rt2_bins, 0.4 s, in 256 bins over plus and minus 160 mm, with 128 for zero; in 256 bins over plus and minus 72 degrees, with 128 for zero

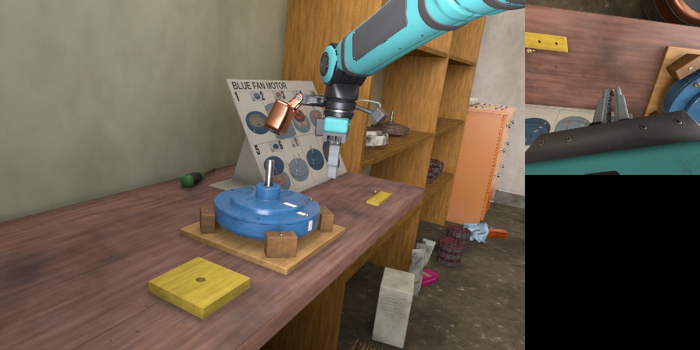R 522 -457 85, 0 0 -100, -32 95 0, 7. Camera 182 353 297, 52 -81 -26, -83 -55 7

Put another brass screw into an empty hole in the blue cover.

0 163 193 140 129 128 151 255
